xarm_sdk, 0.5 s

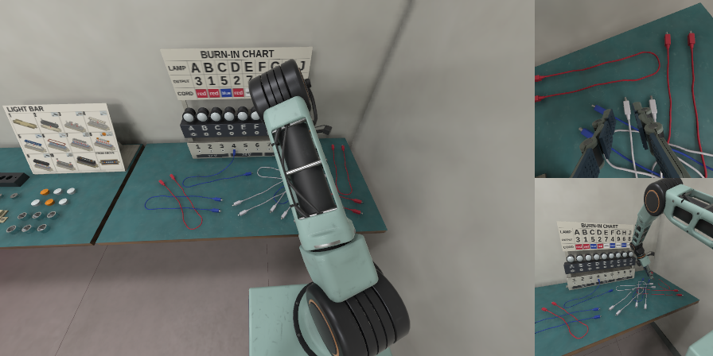R 588 -138 88, -8 -48 -87, -99 14 1, 30. Camera -3 130 709, 64 -4 -77, -6 -100 0
arm.set_servo_cartesian([588.1, -137.8, 88.1, 179.1, -29.2, -97.7])
arm.set_gripper_position(185)

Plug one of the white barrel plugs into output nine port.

arm.set_servo_cartesian([586.5, -144.6, 60.0, 179.8, -30.2, -99.5])
